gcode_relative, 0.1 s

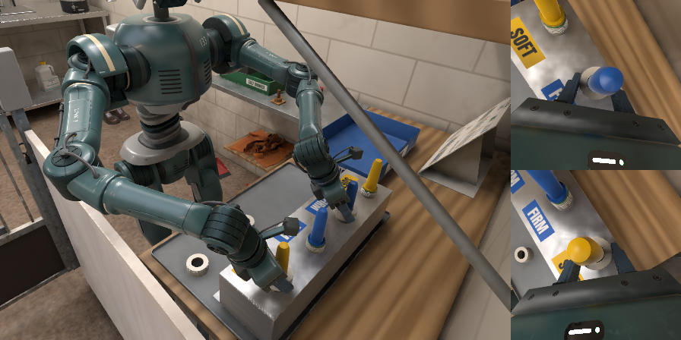R 628 -199 144, 20 50 -84, 93 -37 0, 54. L 628 71 144, 38 40 -84, 72 -69 0, 54. Base. Camera 844 -551 690, -52 62 -58, 75 66 5

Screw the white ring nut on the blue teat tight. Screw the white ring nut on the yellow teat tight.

T1 G91 G1 X0.1 Y0.4 Z-0.1 A-0.3 B0.2 C-8.7 S47.6
T2 G91 G1 X-0.1 Y-0.5 Z0.0 A0.1 B0.3 C-8.9 S47.6
